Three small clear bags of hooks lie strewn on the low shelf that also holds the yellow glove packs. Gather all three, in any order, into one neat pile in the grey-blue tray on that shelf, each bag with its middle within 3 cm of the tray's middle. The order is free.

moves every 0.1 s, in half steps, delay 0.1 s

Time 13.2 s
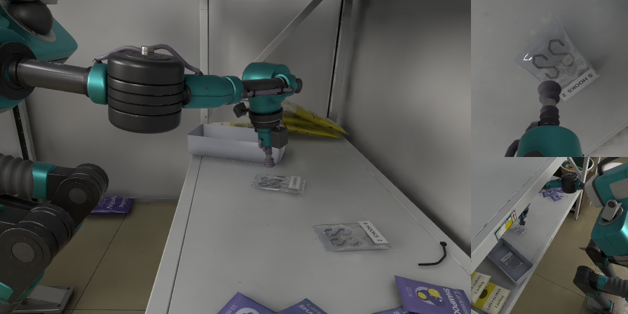C521 R519570418513598511565483574040e471521358

R503542504
R502540501
R500530500
R500522500
hold
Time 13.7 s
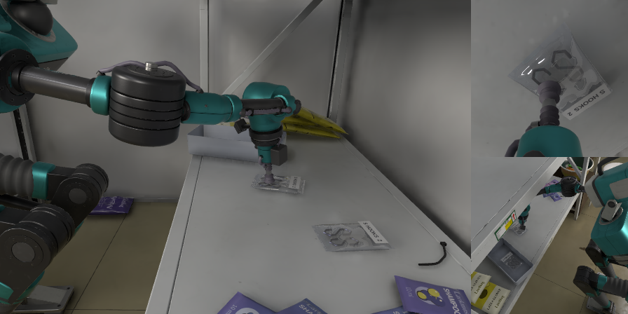C521 R520580419513599511565483574000e471525359

R500504500
R500504500
hold
R499500502
R498480504
R496456509
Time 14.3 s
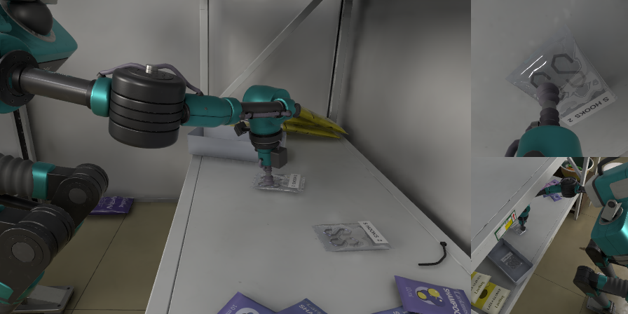C521 R520580419513599511565483574000e471525359

R487436527
R478430549502500501500
R469442570
R463460582502500501500
R458480588502502501500
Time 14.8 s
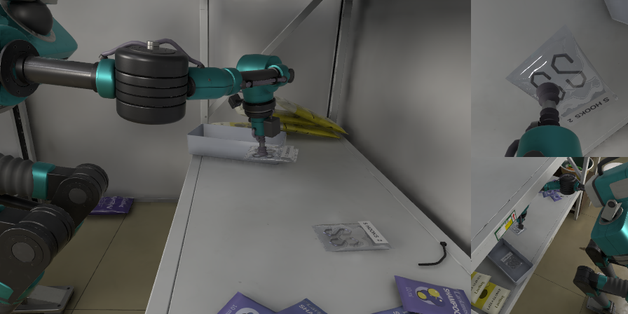C521 R514564431513599512565483574000e472517368

R456490592
R455498594504500502500
R457500595
R458500593
R458500588
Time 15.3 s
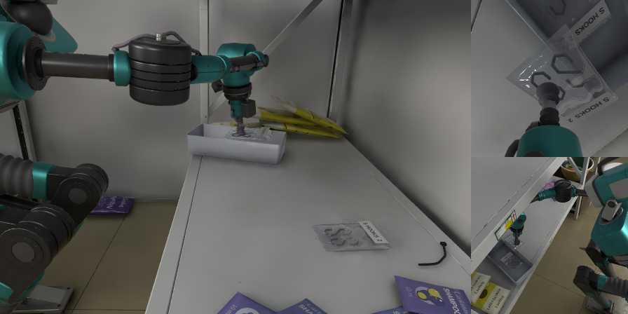C521 R502562457511598513566483573000e469516389

R466500572503500499500
R476500553
R487500527
R496500509
hold
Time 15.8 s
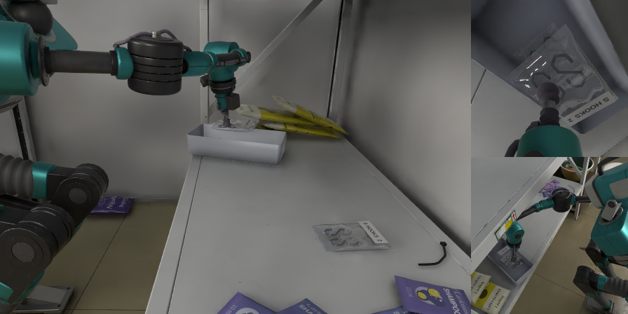C521 R495562471511598514566482573000e465516399

hold
R503520499
R505542498
R504550500498500499500
R502546501
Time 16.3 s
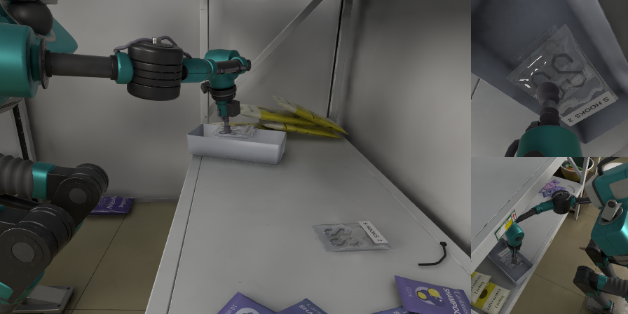C521 R496569471511598514566482573000e464520400

R500536500
R500524500500500500530
R500510500
hold
hold
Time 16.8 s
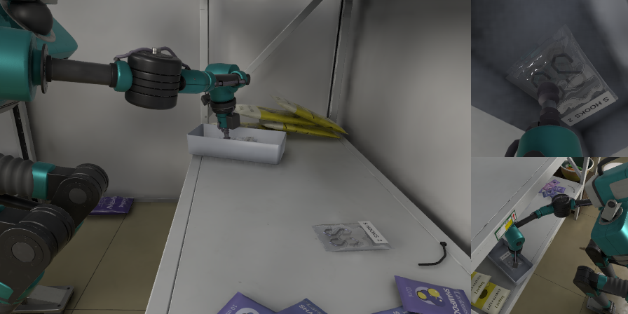C521 R496575471511598513566482573000e464523401

R500500500
hold
hold
hold
hold
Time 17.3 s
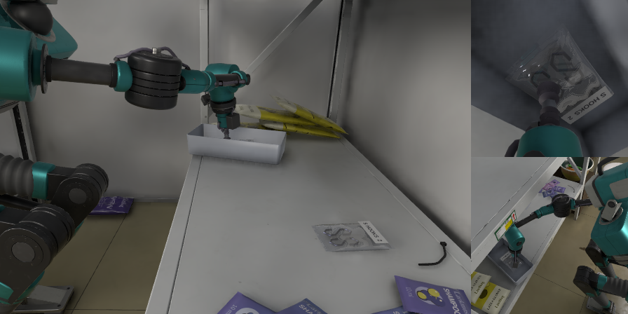C521 R496575471512598513566482573040e464523401

hold
R501478498
R504456493
R513448469
R526454439501500498500
R537468418
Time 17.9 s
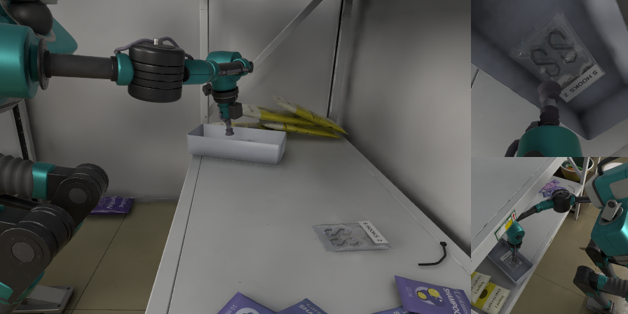C521 R498566466512598514566482573040e466519397

R539484410501500498500
R540494408501500498500
R542500407501500498500
R542504407501500498500
R540506406502500496500e503498423
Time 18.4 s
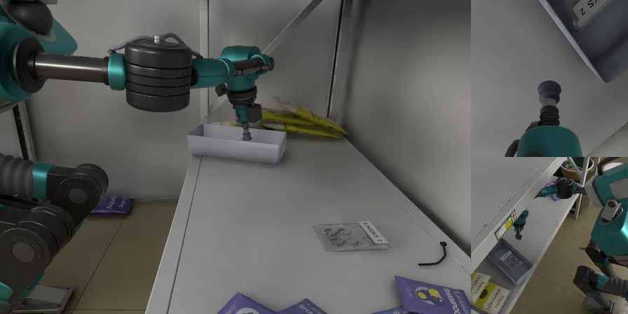C521 R509563441514598515566479573040e472517374

R540508406
R542508407502500496500
R542508407
R540508406500500496500
R540508408
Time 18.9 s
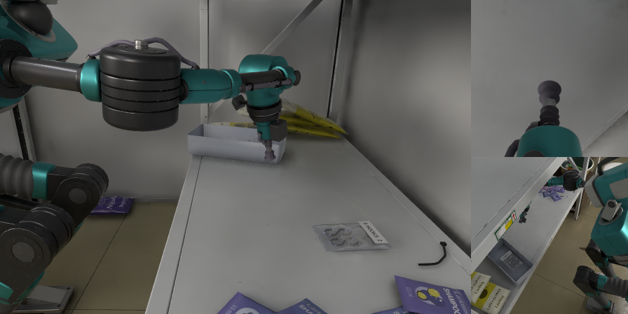C521 R522565413518597517565475572040e470518350

R542508407502500496500
R542508407
R540506406502502496500
R540506408
R540508408501500498500
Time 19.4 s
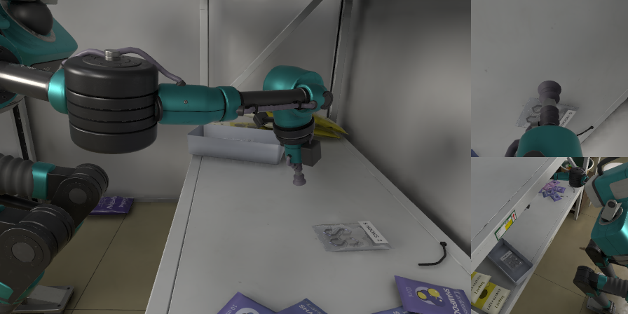C521 R533567387521596518564472571040e466520338

R541508409501500498500
R540508412499500497500
R531506429
R522504448
R512502472
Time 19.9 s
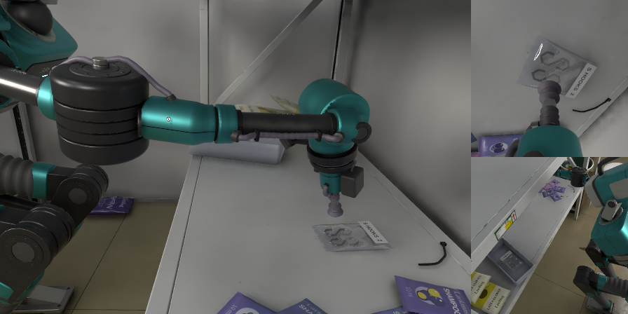C521 R542569366522596519564471572040e465522337

hold
R500500500
hold
R500504500500500500460
R501520503
R500538504
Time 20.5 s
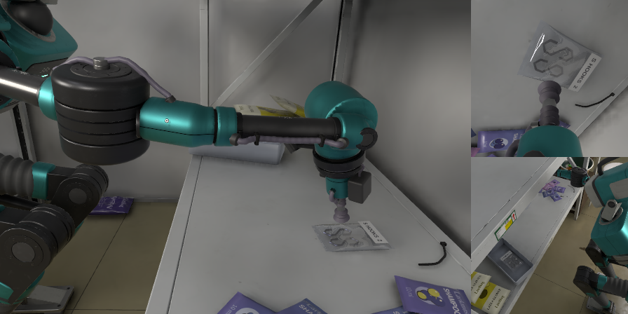C521 R543570365522596519564471572040e465523337

R501546503501500498500
R501544503
R501534503
R500522500
R501512498
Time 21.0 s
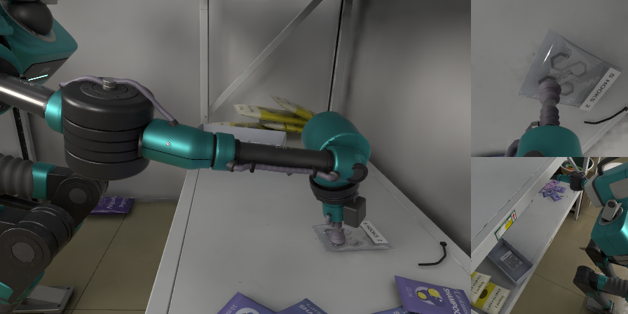C521 R543580366523596519563471572000e465527339

hold
hold
hold
R496482504
R493458514
